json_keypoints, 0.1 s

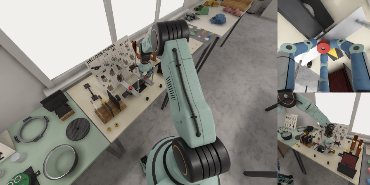R 571 -144 85, 1 1 -100, 65 -76 0, 31, tips 0 -24 146, 19 12 146, -20 12 146. Base. Camera 33 177 771, 50 -26 -83, -46 -89 0
{"arm": {"points": [569.7, -145.1, 205.0, 554.0, -125.2, 85.0, 587.4, -163.7, 85.0], "thumb": [0.0, -24.4, 146.5], "index": [19.3, 12.3, 146.2], "middle": [-19.6, 12.2, 146.5]}, "base": [0.0, 0.0, 0.000]}

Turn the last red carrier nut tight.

{"arm": {"points": [569.2, -144.5, 204.1, 546.6, -134.2, 83.8, 594.5, -155.1, 84.4], "thumb": [0.0, -25.1, 146.4], "index": [21.3, 12.3, 146.2], "middle": [-20.4, 12.5, 146.5]}}
